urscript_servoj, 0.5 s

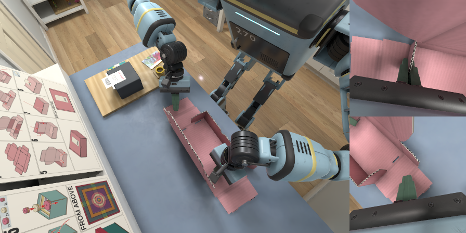R joints 133 34 -115 120 66 -47 54, 493 -59 58, 35 37 -86, 68 -73 -3, 0. L joints 97 45 -73 103 65 -83 40, 562 219 17, 25 -6 -97, -25 -97 0, 2. Torso joints 363. Camera 723 239 687, -28 -38 -88, -73 68 -6
servoj([2.3161, 0.5980, -2.0078, 2.0903, 1.1532, -0.8202, 0.9377]) # right
rq_move(255) # right
servoj([1.6964, 0.7830, -1.2672, 1.7924, 1.1324, -1.4480, 0.7054]) # left
rq_move(250) # left
set_torso([0.363])

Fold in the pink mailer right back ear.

servoj([2.0534, 0.6594, -1.8396, 1.9849, 0.7262, -0.7809, 1.5580]) # right
servoj([1.6830, 0.7684, -1.2830, 1.7641, 1.1320, -1.4391, 0.6876]) # left
rq_move(255) # left
